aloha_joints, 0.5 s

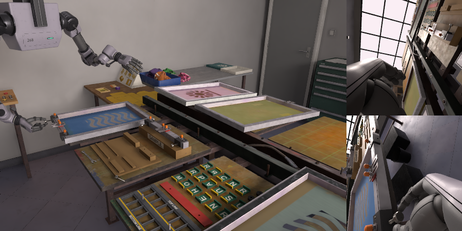R joints -49 5 89 124 -42 -20, 88 -76 10, 36 93 1, 73 -28 -62, 11, tips 15 28 124, 22 65 126, 5 44 74, -11 40 66, -27 38 60. L joints -24 35 132 -11 -51 4, 427 413 282, 42 53 -74, -90 36 -26, 96, tips 15 12 123, 26 -105 124, 5 -106 125, -16 -106 122, -40 -102 103. Torso joints 707. Base. Camera 1662 -883 668, -54 76 -36, 81 58 0
[-0.417, 0.610, 2.307, -0.184, -0.898, 0.065, 1.00, 0.015, 0.012, 0.123, 0.026, -0.105, 0.124, 0.005, -0.106, 0.125, -0.016, -0.106, 0.122, -0.040, -0.102, 0.103, -0.861, 0.086, 1.556, 2.173, -0.726, -0.356, 0.12, 0.015, 0.028, 0.124, 0.022, 0.065, 0.126, 0.005, 0.044, 0.074, -0.011, 0.040, 0.066, -0.027, 0.038, 0.060, 0.707, 0.000, 0.000, 0.000]

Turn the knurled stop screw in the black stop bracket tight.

[-0.415, 0.609, 2.306, -0.184, -0.898, 0.064, 1.00, 0.015, 0.012, 0.123, 0.026, -0.105, 0.124, 0.005, -0.106, 0.125, -0.016, -0.106, 0.122, -0.040, -0.102, 0.103, -0.525, 0.094, 0.840, 2.643, -1.478, -1.535, 0.12, 0.014, 0.027, 0.125, 0.021, 0.065, 0.126, 0.005, 0.044, 0.073, -0.011, 0.040, 0.066, -0.027, 0.038, 0.059, 0.707, 0.000, 0.000, 0.000]
